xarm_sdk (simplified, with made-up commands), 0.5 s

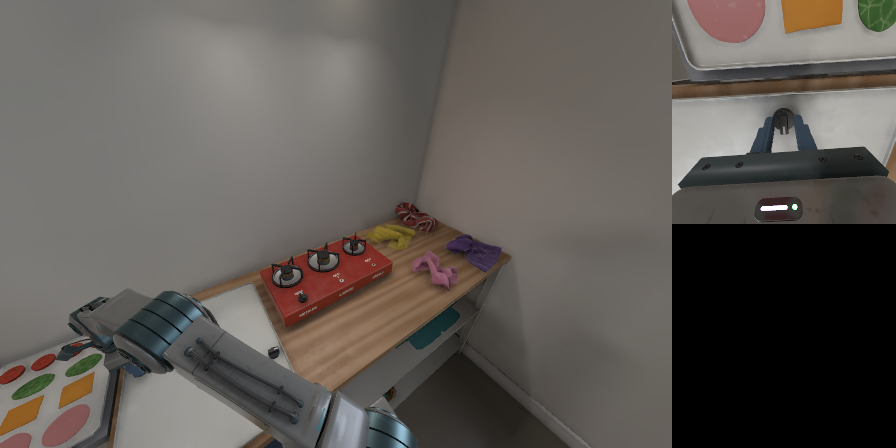R 586 419 28, 0 1 -100, 100 8 0, 28. Base. Camera 1 105 710, 74 -44 -51, -51 -86 0
arm.set_servo_cartesian([586.1, 419.5, 28.1, 179.8, -0.3, 94.4])
arm.set_gripper_position(218)
base.move(0.0, 0.0, 0.0)

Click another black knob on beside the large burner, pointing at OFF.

arm.set_servo_cartesian([586.1, 419.6, 27.9, 179.8, -0.3, 94.4])
arm.set_gripper_position(2)
